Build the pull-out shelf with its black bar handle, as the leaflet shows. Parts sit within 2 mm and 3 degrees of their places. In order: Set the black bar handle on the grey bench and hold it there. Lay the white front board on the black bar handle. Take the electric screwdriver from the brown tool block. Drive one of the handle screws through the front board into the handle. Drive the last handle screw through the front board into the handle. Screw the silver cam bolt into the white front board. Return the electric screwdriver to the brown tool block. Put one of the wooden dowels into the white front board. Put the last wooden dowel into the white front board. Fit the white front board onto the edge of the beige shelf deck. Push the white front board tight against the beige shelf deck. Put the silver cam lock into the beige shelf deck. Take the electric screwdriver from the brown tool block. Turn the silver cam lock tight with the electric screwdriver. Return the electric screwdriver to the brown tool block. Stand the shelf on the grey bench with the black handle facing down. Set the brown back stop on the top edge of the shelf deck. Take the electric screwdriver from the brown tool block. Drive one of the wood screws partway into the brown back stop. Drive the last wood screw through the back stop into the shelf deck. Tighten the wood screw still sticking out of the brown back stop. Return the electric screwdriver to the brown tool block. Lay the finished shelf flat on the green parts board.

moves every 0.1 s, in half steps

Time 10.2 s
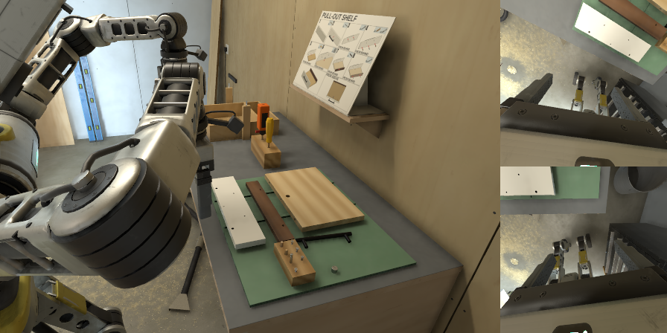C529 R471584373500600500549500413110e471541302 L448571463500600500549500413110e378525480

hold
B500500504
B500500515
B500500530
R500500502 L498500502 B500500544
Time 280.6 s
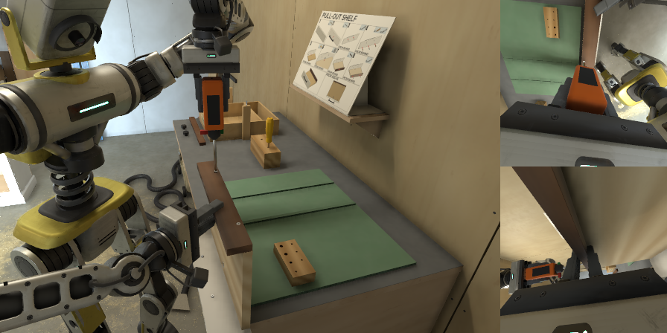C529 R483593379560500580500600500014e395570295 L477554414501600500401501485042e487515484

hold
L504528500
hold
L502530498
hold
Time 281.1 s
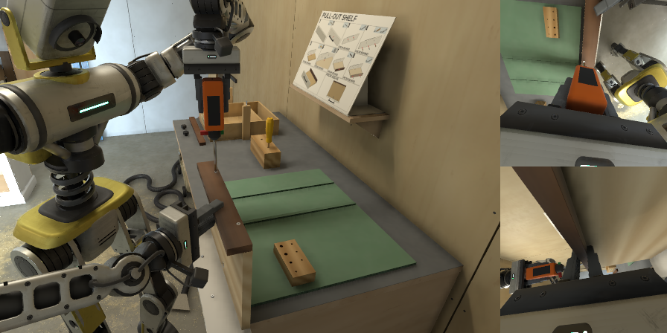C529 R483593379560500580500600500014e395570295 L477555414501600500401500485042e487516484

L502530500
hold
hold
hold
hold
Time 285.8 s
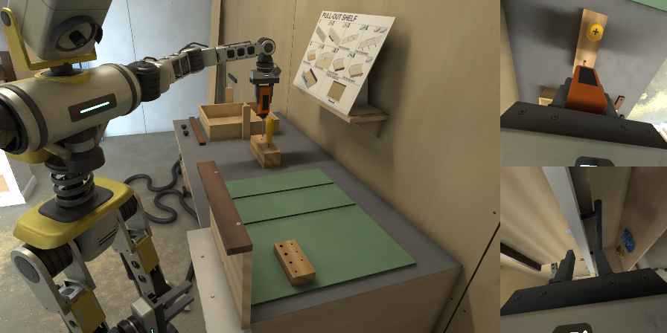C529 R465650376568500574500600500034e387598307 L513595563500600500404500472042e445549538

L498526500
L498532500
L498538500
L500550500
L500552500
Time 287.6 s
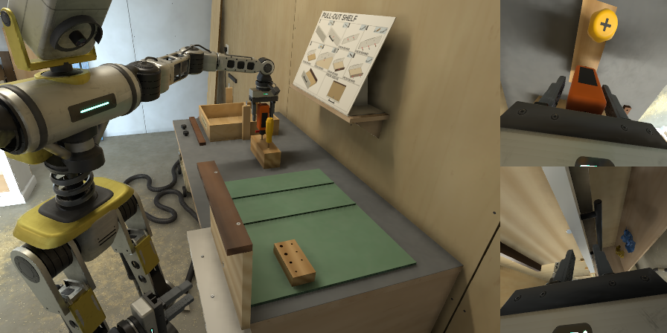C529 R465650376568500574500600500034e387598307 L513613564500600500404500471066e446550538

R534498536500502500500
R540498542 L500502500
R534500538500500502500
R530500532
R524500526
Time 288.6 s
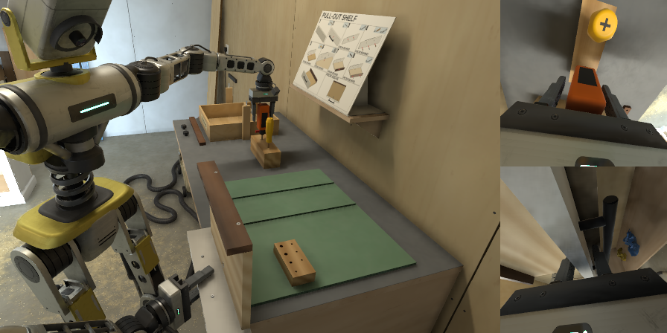C529 R476650387568500573500600500017e395603314 L512613563500600500404500471066e446550538

hold
hold
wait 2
R500474500 L500474500
R500448504500500502500 L500446500
R506426516498500504500 L498422500
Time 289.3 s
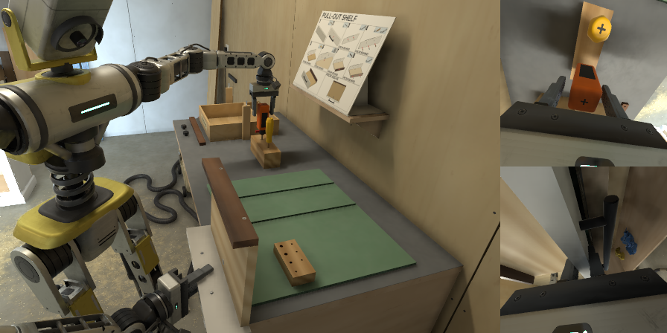C529 R476645388568506573494600497018e393601311 L513605563500600500404500471066e445549538

R508424534498500508500 L490410498
R509444554496500522500 L464420490
R509462568494498530500 L434436481
R505472576494498532500 L414456475
R505474576494500532500 L406470471
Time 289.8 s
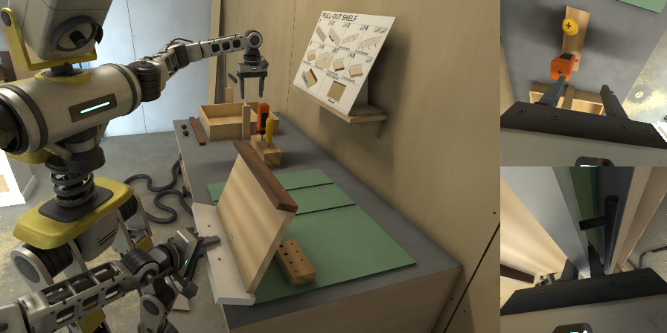C529 R478637401562534571464593487018e395602312 L500588560500600501404500471066e432547541

R505474566496500526500 L406478471
R505476558498500520500 L412482473e410474493
R507478558498500522500 L432486479e430464489
R507476562496500526500 L452490485e450474489
R505480560494500526500 L476496492
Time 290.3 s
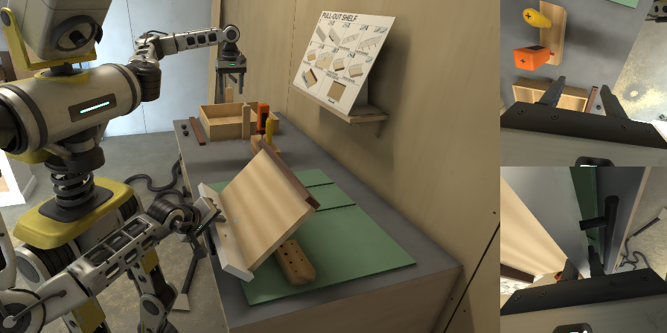C529 R479634420543562565432570479018e408608326 L479583553500600501404500471066e410541539

R505482554494500522500
R505480558494500524500 L498500498
R505476564494500528500
R503476570492500532500
R503476568492500532500
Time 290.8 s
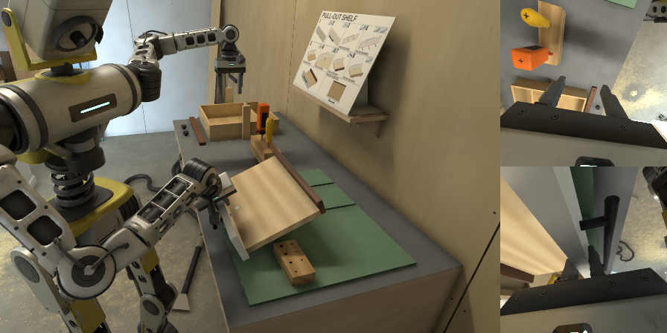C529 R480631436515581557411536473018e428604345 L479583553500600500404500471066e409540539

R505482558492500526500
R506490544494500520500
R506498526496500516500
R508504514498500512500
R510510506498502508500
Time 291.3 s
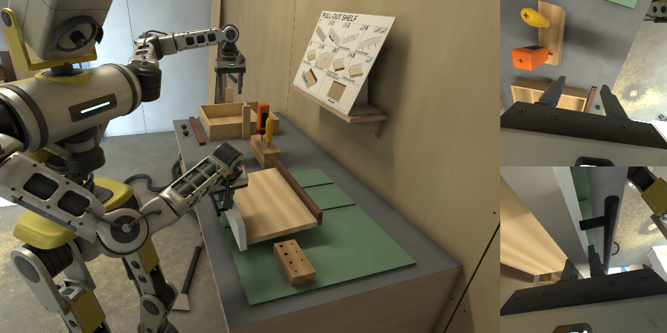C529 R481633445492586550405509470018e438597363 L479583553500600500404500471066e409540539

R510514502498502508500
R508512500498500504500
R506508502500500502500
R506504502500500498500
R504506498500500500500
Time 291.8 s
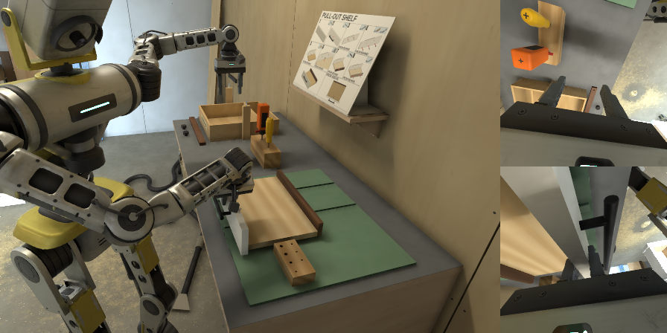C529 R483637446486586548404501470018e440595368 L479583553500600500404500471066e409540539

hold
R500502498
hold
hold
R500492498
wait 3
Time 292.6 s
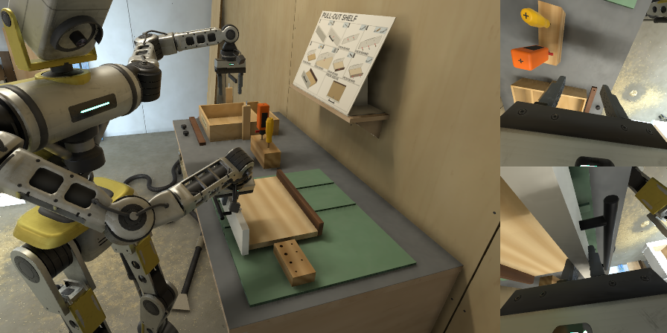C529 R483636446485586548405500470018e440594369 L479583553500600500404500471066e409540539

R500492498500500500500
hold
hold
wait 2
R498502500500500498522
hold
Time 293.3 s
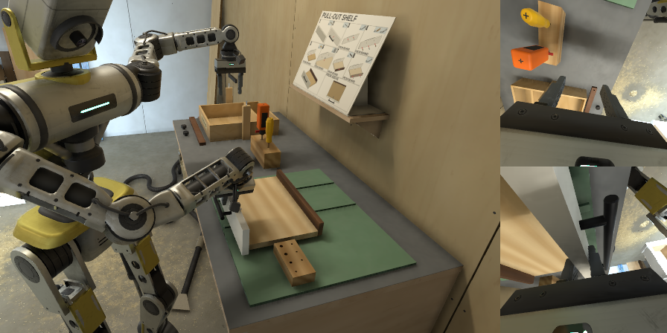C529 R483636446485586548405500470033e440594369 L479583553500600500404500471066e409540539

hold
hold
R502494492
R506476484
R506456474
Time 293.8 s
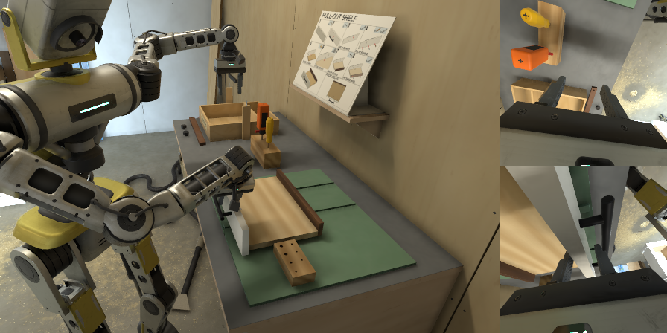C529 R483634444485587548405500470040e440594367 L479583553500600500404500471066e409540539

R502438468
R488428466
R470424470
R464434476500500502500
R470452480
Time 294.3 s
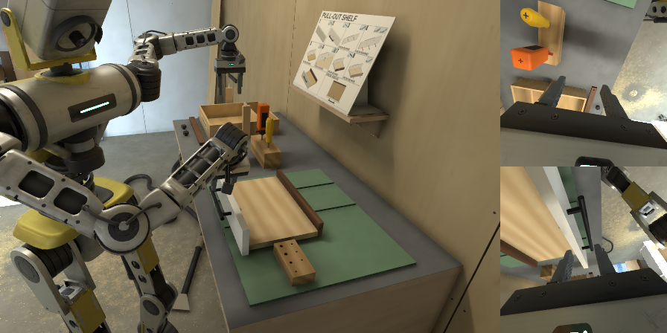C529 R478615436486587548404500470040e441592358 L479583553500600500404500471066e409540539

R482472488
R492488496500500500500
hold
hold
hold
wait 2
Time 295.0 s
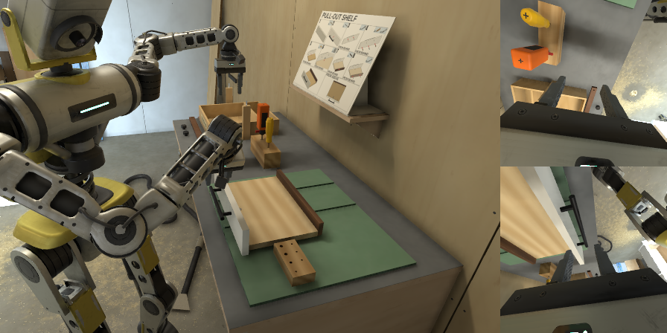C529 R476612434485587548404500471040e441591357 L479583553500600500404500471066e409540539

R500500502
hold
hold
hold
hold
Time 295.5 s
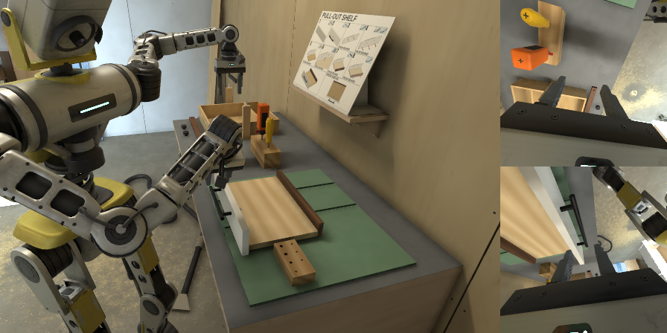C529 R476612435485587548404500471040e441591357 L479583553500600500404500471066e409540539

hold
hold
hold
hold
hold
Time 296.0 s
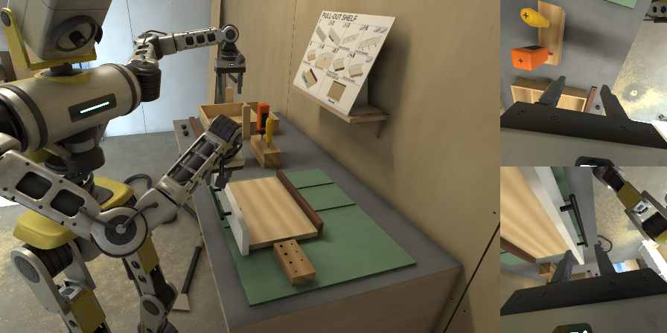C529 R476612435485587548404500471040e441591357 L479583553500600500404500471066e409540539

done
